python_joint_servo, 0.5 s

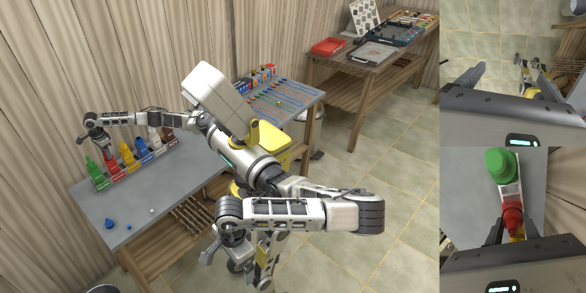R joints 64 65 -43 51 67 -101 -33, 442 -599 162, -1 0 -100, 23 -97 0, 39. L joints 3 122 22 119 129 -93 36, 303 317 361, 0 0 -100, 0 -100 0, 110. Torso joints 482. Base. Camera 492 656 1095, -36 -66 -65, -83 54 -9
right.servo_j([1.110, 1.127, -0.748, 0.898, 1.163, -1.760, -0.580])
right.gripper.move(0.039)
left.servo_j([0.050, 2.126, 0.376, 2.076, 2.259, -1.630, 0.620])
left.gripper.move(0.110)
torso.move(0.482)
base.move(0.000, 0.000, 0.000)

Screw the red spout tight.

right.servo_j([1.056, 1.108, -0.639, 0.909, 1.099, -1.786, 0.435])
right.gripper.move(0.029)
left.servo_j([0.051, 2.125, 0.375, 2.076, 2.259, -1.630, 0.620])
